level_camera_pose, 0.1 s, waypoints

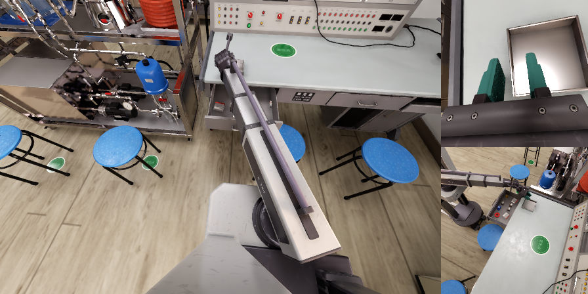R 26 493 794, 7 55 83, 100 0 -8, 32. Camera 555, 0 88 47, 100 0 0
R507623448507555583600500492032

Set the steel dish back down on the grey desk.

R508623440507554584600500492070
